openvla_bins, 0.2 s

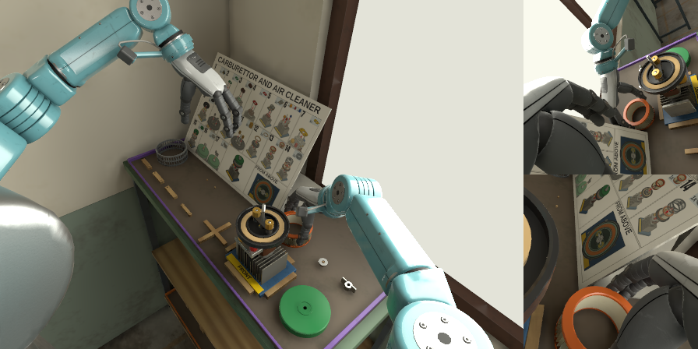R 79 116 765, -27 76 59, -16 -64 75, 75, tips 15 2 125, 24 92 126, 7 92 125. L -110 -104 670, -4 76 64, -94 -25 25, 90, tips 15 5 125, 24 -100 126, 6 -99 125. Base. Camera 620, 4 -77 -64

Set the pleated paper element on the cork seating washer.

129 111 114 128 128 128 161 128 128 128 128 128 128 128 128 128 128 128 128 128 128 128 255 128 132 127 127 125 127 128 125 128 128 128 128
